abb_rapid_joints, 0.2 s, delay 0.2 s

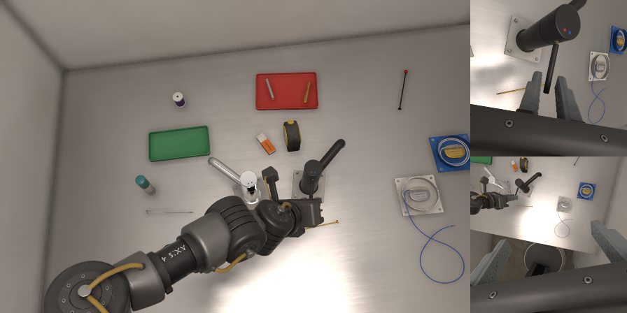R joints 167 3 -136 100 -23 48 -9, 475 -24 600, 32 19 -93, 50 -86 0, 110. L joints 80 54 -108 110 -29 -17 -44, 552 240 128, 43 -43 -79, -7 -89 45, 20. Torso joints 862. Base. Camera 324 313 976, 36 10 -93, 6 -99 -9
T_ROB_R: MoveAbsJ [166.8,2.6,-135.6,100.1,-22.6,47.5,-9.2], vmax, fine, tool0;
T_ROB_R: g_MoveTo 110.0;
T_ROB_L: MoveAbsJ [80.2,53.5,-107.9,109.9,-28.5,-17.1,-43.9], vmax, fine, tool0;
T_ROB_L: g_MoveTo 19.7;
Set_torso [862.0];
Set_base [0.0,0.0,0.0];

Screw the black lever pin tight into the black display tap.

T_ROB_R: MoveAbsJ [166.9,2.6,-135.7,99.6,-22.7,48.1,-9.4], vmax, fine, tool0;
T_ROB_L: MoveAbsJ [67.2,59.0,-106.6,114.1,-0.2,-25.2,-57.4], vmax, fine, tool0;
Set_torso [859.1];
Set_base [-0.1,0.0,0.0];
